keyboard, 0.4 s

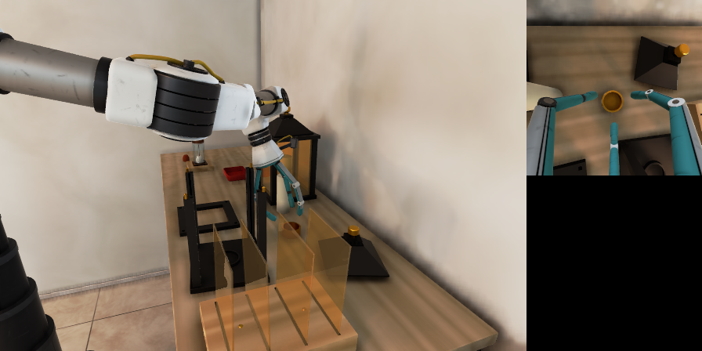R 66 397 771, 35 93 -12, -32 0 -95, 74, tips 0 -44 199, 37 21 199, -37 21 199. Camera 1250, 0 35 94, 100 1 0

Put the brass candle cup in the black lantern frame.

> d6 f24 s2 i4 j13
